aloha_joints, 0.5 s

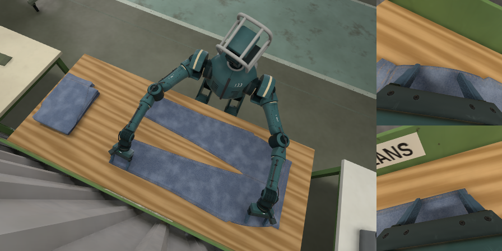R joints 83 30 -80 30 78 -46 4, 766 -393 28, 67 -4 -74, -5 -100 1, 90. L joints 83 34 -78 36 69 -51 18, 746 434 31, 63 15 -77, 23 -97 0, 92. Torso joints 251. Base. Camera 825 -26 1112, -38 -8 -92, -39 92 8
[1.443, 0.598, -1.364, 0.620, 1.200, -0.888, 0.320, 0.83, 1.450, 0.516, -1.396, 0.526, 1.357, -0.809, 0.075, 0.82, 0.251, 0.000, 0.000, 0.000]

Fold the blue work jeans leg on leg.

[1.430, 0.596, -1.361, 0.615, 1.198, -0.876, 0.320, 0.83, 1.438, 0.512, -1.392, 0.518, 1.356, -0.798, 0.071, 0.82, 0.251, 0.000, 0.000, 0.000]
